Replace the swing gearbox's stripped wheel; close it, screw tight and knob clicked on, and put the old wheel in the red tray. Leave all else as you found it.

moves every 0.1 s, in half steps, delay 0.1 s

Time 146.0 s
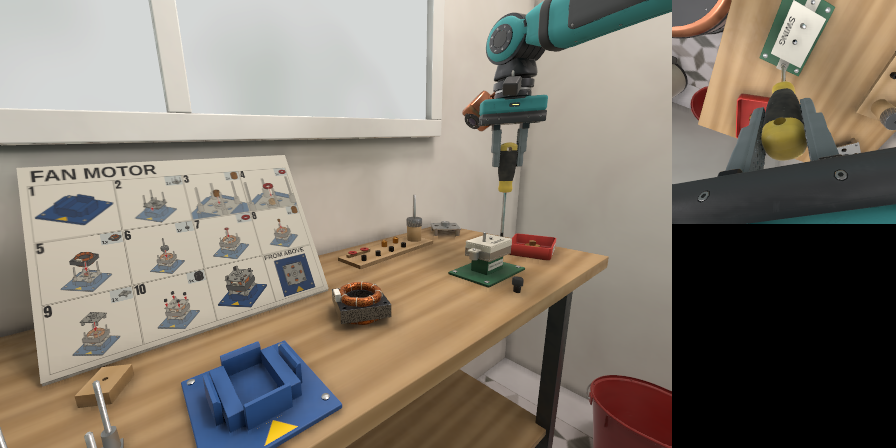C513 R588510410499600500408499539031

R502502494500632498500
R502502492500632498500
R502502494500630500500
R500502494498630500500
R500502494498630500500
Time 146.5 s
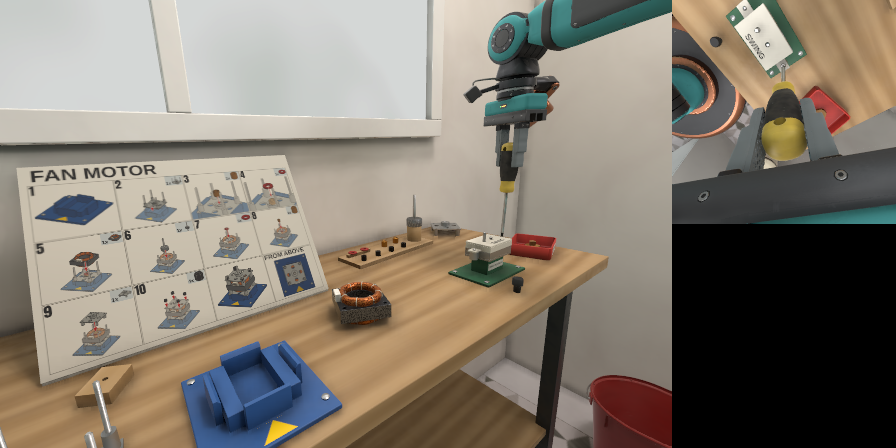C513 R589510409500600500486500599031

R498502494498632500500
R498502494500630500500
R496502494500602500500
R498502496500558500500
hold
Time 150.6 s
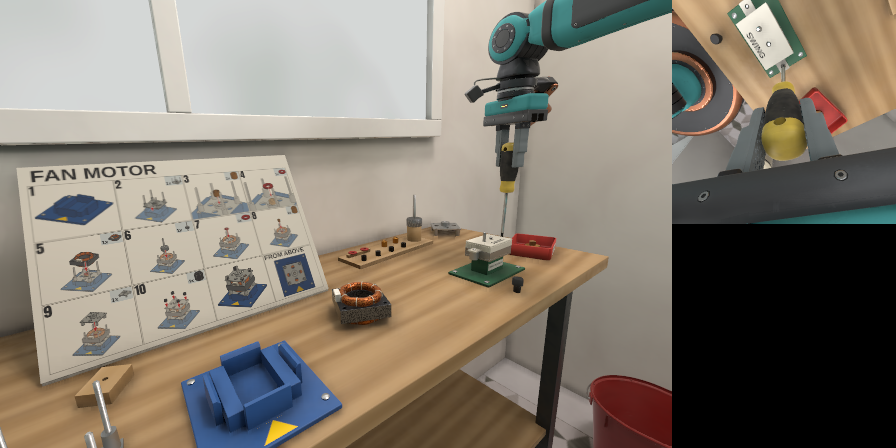C513 R589510409499600500481500598031

R500502496498578500500
R500502496498562500500
R500502496498548500500
R500502496500536500500
R500502498500522500500
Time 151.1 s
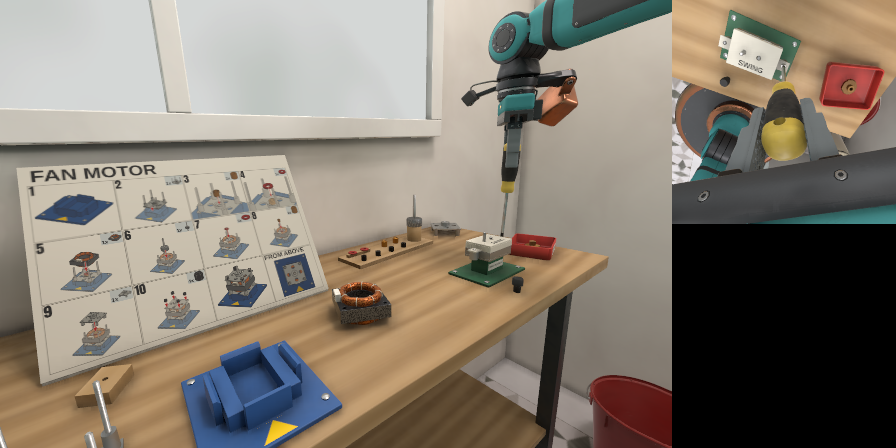C513 R589510409499600500539500592031

R500502498
hold
hold
hold
hold
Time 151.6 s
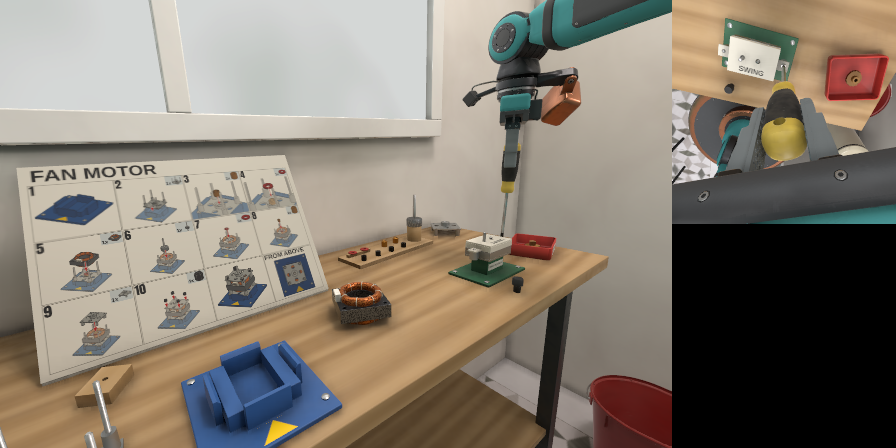C513 R588510409500600500547500588031

hold
hold
hold
hold
hold
hold
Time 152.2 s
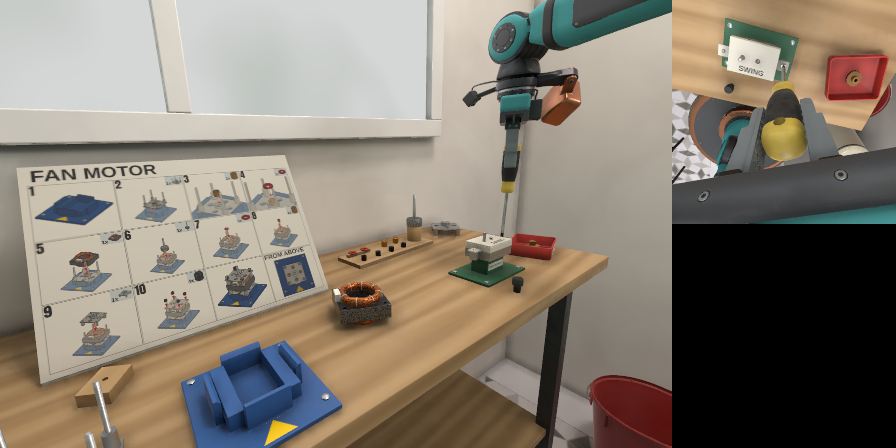C513 R588510409500600500547500588031

hold
hold
hold
hold
hold
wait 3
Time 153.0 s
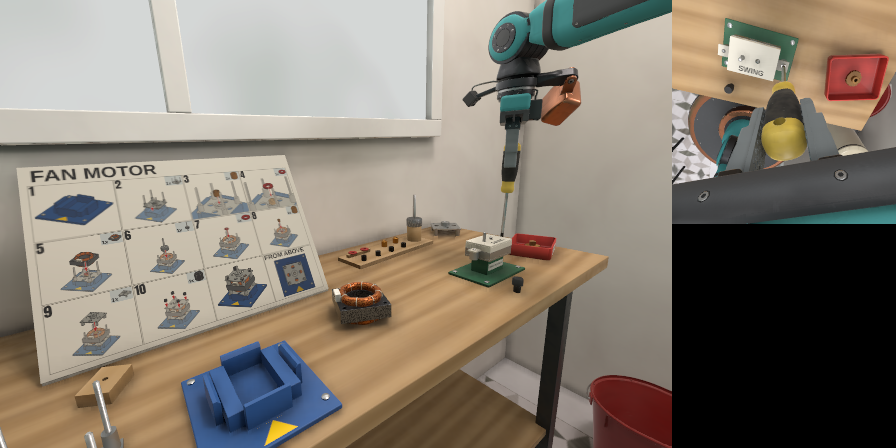C513 R588510409500600500547500588031

hold
hold
hold
hold
hold
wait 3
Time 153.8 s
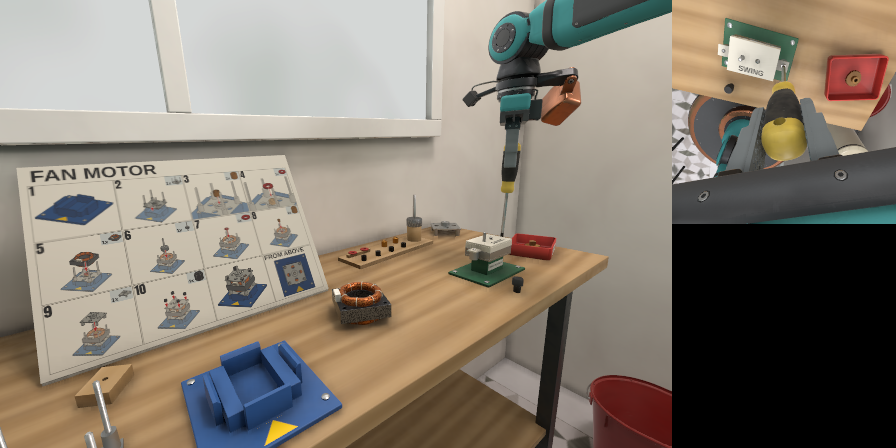C513 R588510409500600500547500588031

hold
hold
hold
hold
hold
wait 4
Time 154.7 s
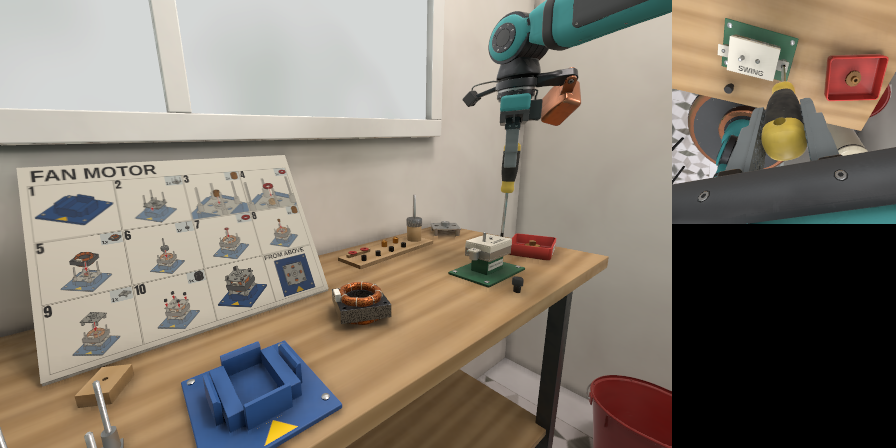C513 R588510409500600500547500588031

hold
hold
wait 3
R500502498498498500506
R500500498498492500500
R500496498498484500500
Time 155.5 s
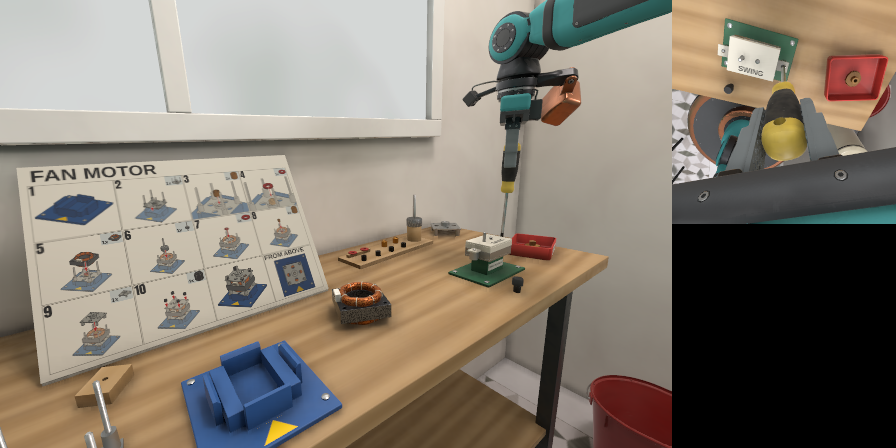C513 R588510409500600500547500588031

R498474498500482500500
R492452498500478500500
R476452497500462500500
R460472498500440500500
R450490499500424500500
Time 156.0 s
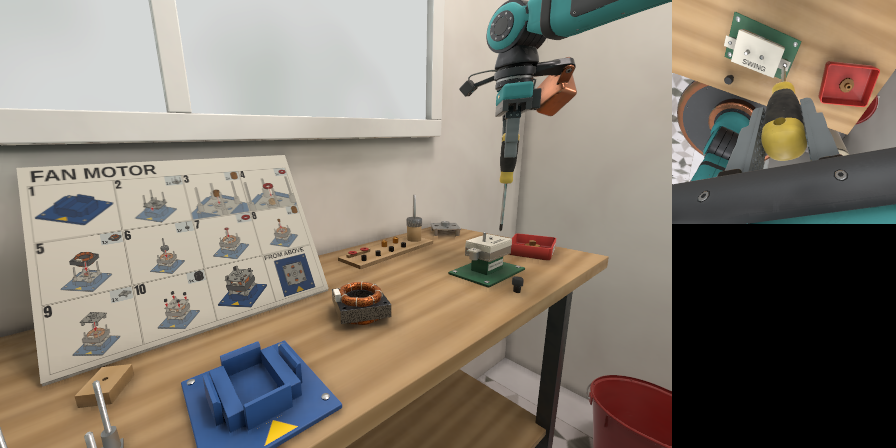C513 R587504409500600500531500595031

R446496499500418500500
R446496497500418502500
R446498497500418502500
R446498499500418502500
R446498499500418502500
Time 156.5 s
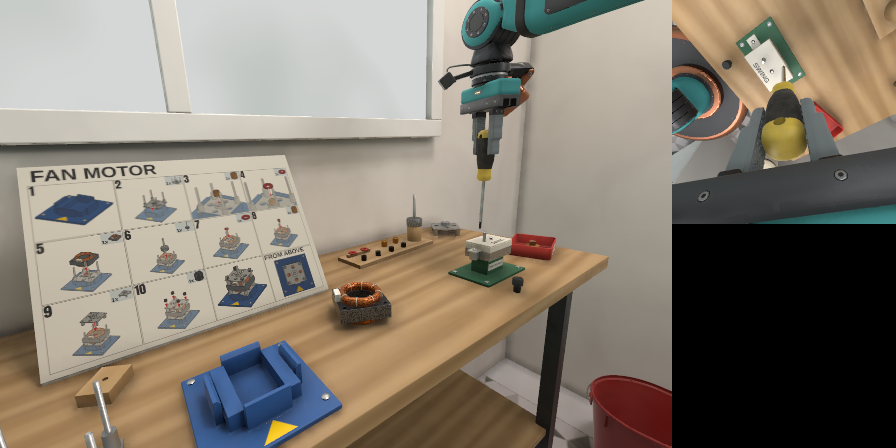C513 R574503409500600499469501595031

R446496499500420502500
R446498499500420502500
R446498499502418502500
R446498499502418502500
R446496497500418502500
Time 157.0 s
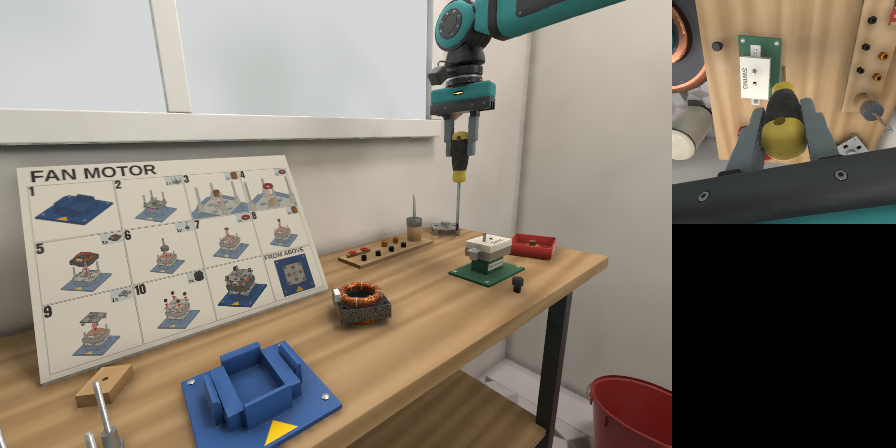C513 R562503409500600500417500556031

R446498499500418500500
R446498499500418500500
R448498499500420500500
R446500497500420502500
R448508499500420502500
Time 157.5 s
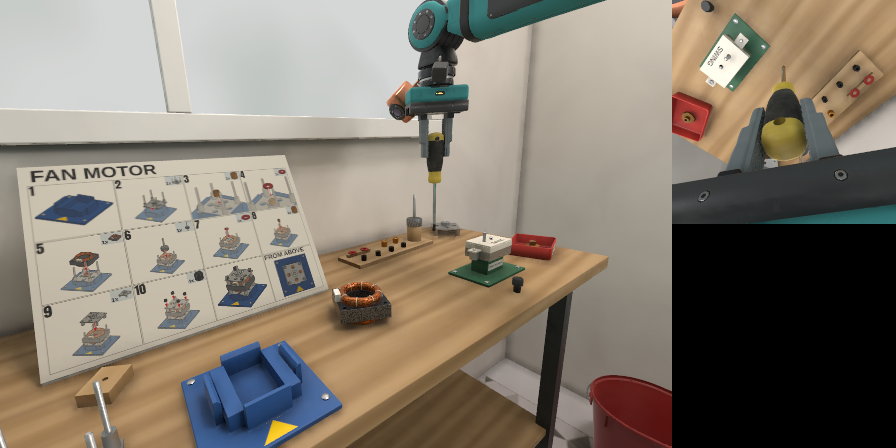C513 R549503409501600500400501494031

R454536497500428502500
R464568500500442500500
R478590499500464500500
R492592498
R500576498
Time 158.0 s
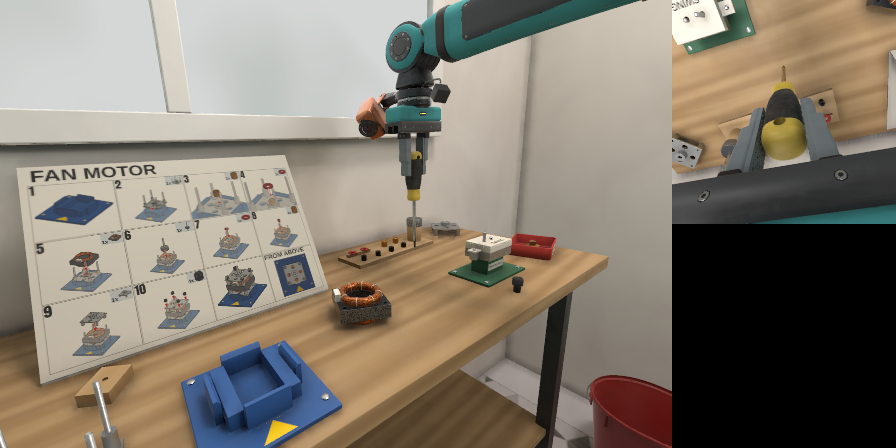C513 R539514409500600500416501445031

R504554494
R515530479
R531514458
R548516433
R559530417
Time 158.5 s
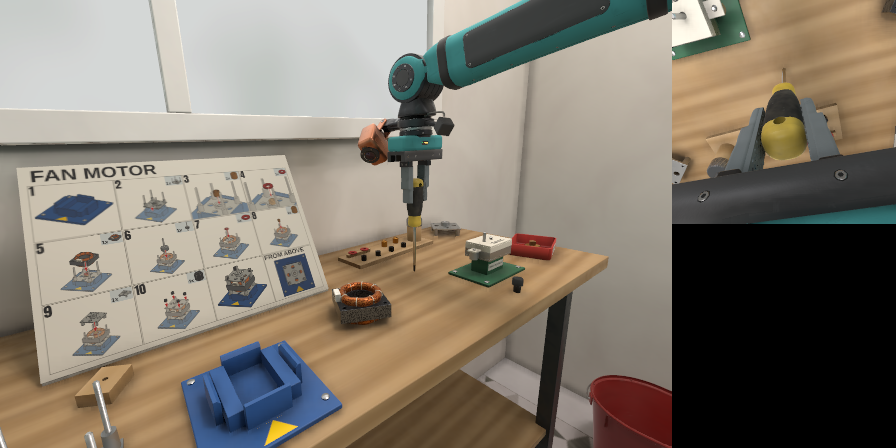C513 R541526406500600501417500444031

R564548410
R564564410
R557578415496500498506
R555584421
R548588433
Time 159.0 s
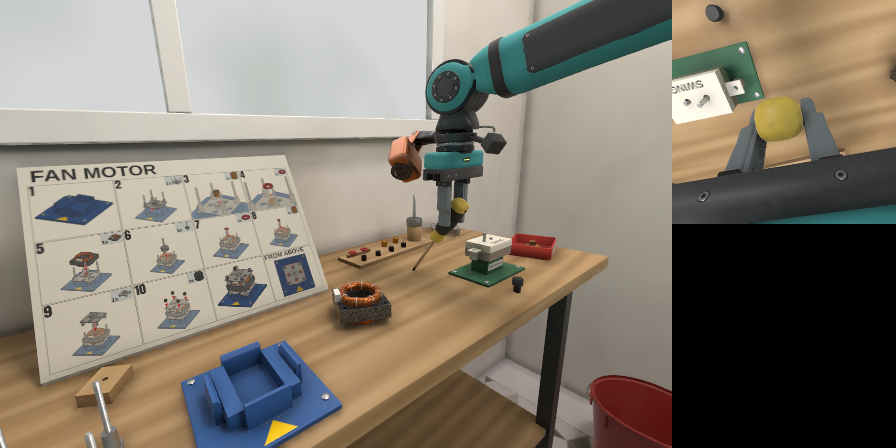C513 R554536387500600501417500444031

R540592442
R531590456
R522584467
R515568479
R509550487
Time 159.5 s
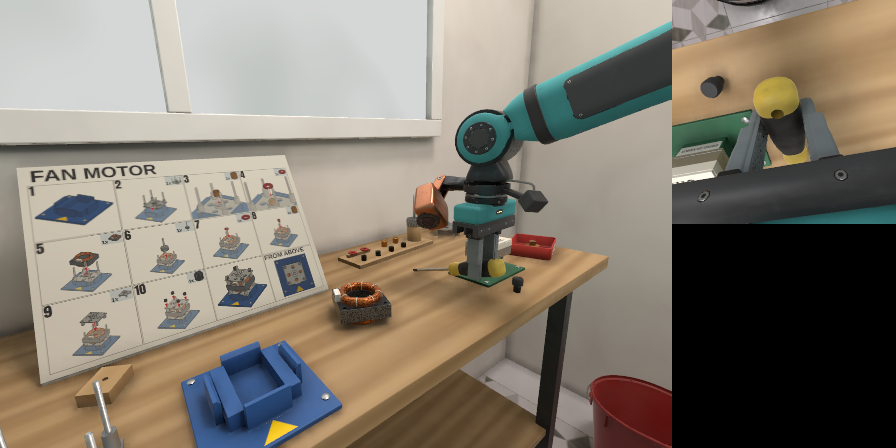C513 R562557375500600500417500444031

R504528492
hold
R502500498
hold
hold
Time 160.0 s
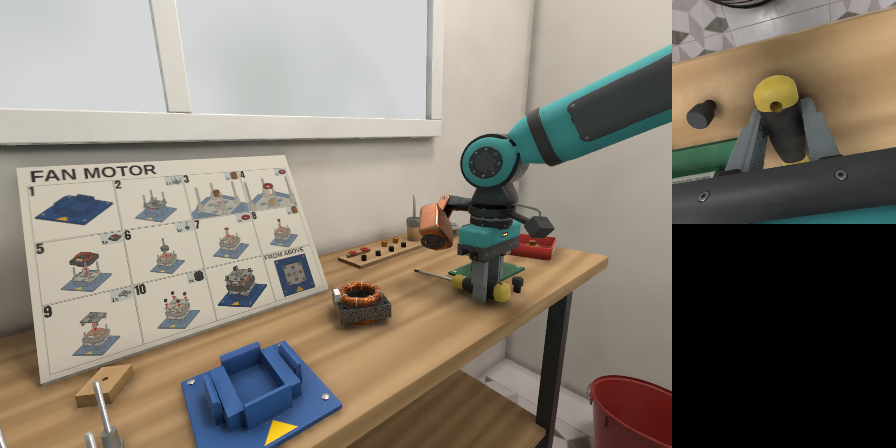C513 R563564374500600500417500444031

hold
hold
R500498500
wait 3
R500498498500500500510
hold
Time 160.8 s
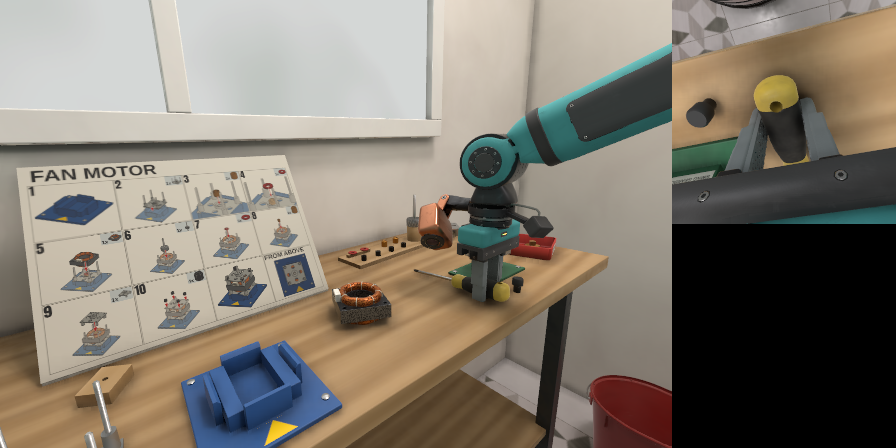C513 R563564374500600500417500444033

hold
hold
R502494498
R502474498
R504448500
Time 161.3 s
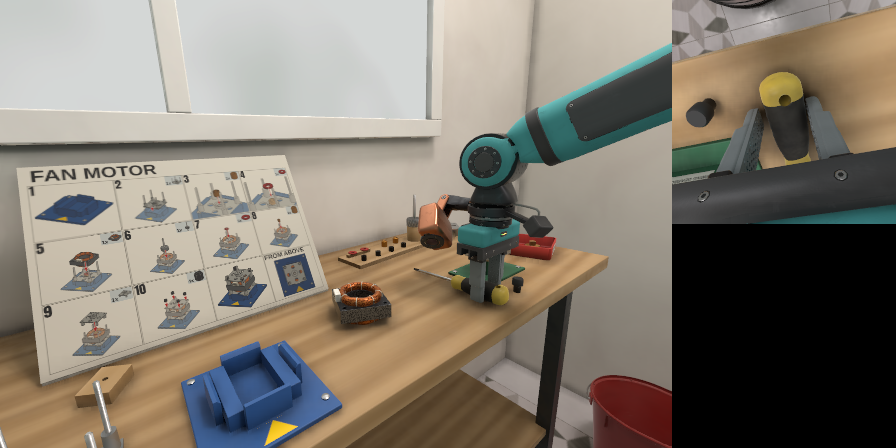C513 R563563374500600500417500444041

R510420501
R524412505500500500494
R551432513
R575462519
R577492519
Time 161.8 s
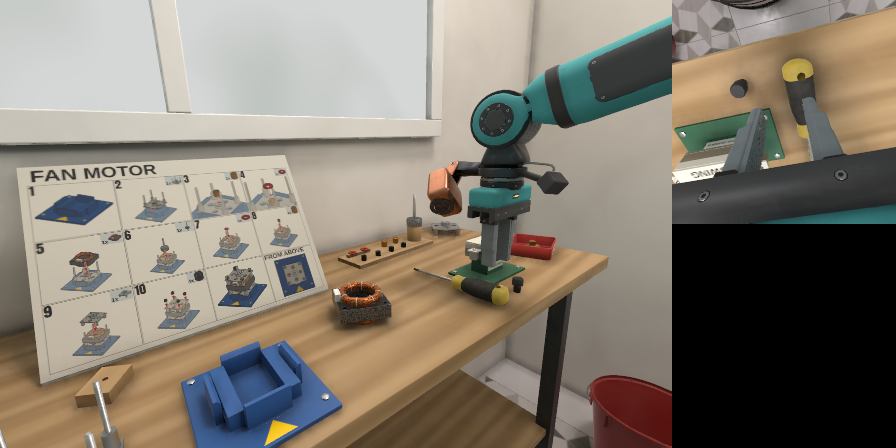C513 R569548375500600500417500444035

R563504516
R538508508
hold
hold
hold
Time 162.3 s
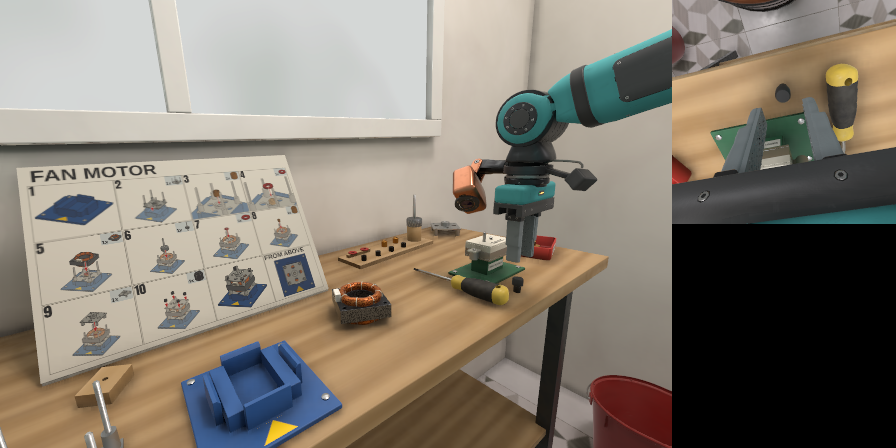C513 R579548378500600500417500444035

R502516500
R502534500
R502550500
R500552498
R500548498
R502542498
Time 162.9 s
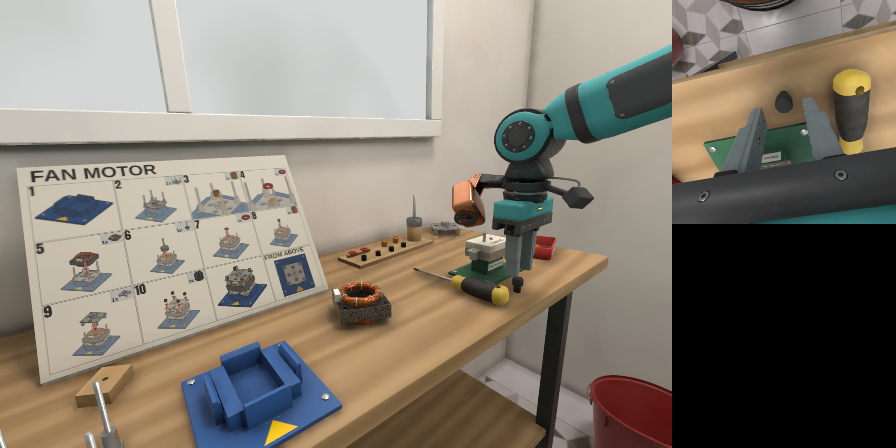C513 R579556378500600500417500444035

R502526498
hold
hold
hold
R500498500500500500464
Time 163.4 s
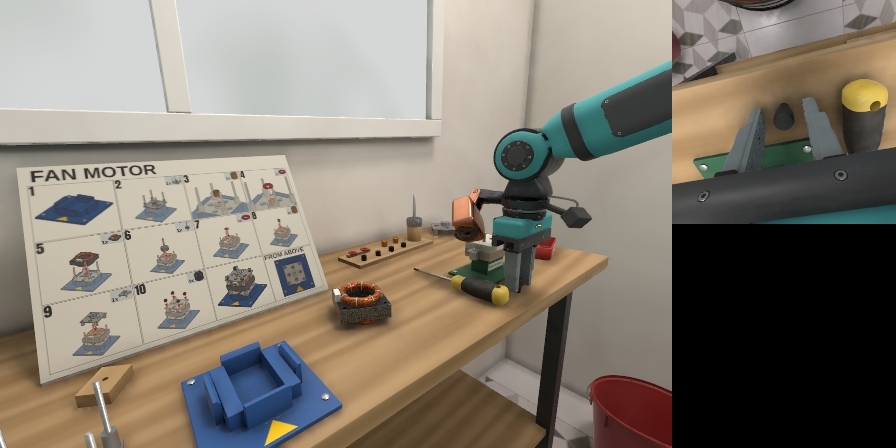C513 R579562378500600500417500444035

hold
hold
hold
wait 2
R500470498
R500440498
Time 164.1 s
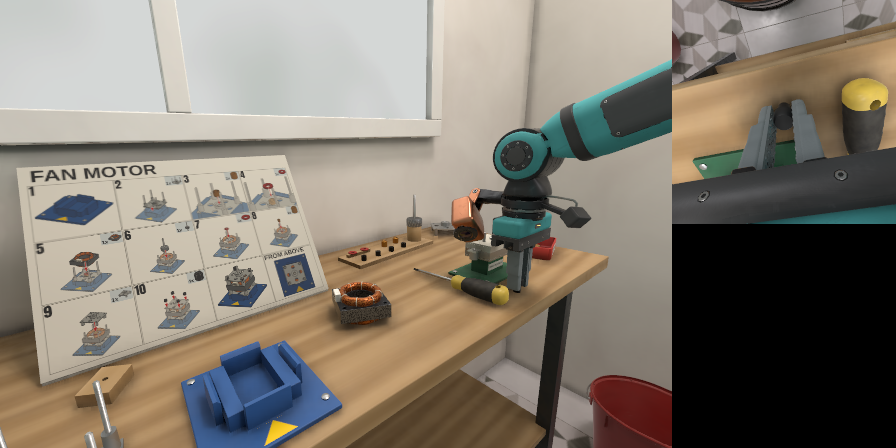C513 R579562378500600500417500444017

R500408500
R500394506
R494394528
R487406551
R477438577
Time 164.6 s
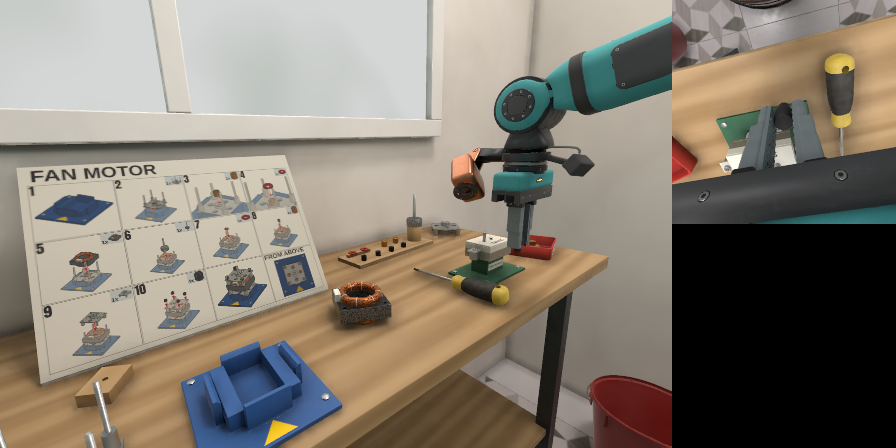C513 R579541381500600500417500444017

R474468591
R477494587
R482506569
R490506539
hold
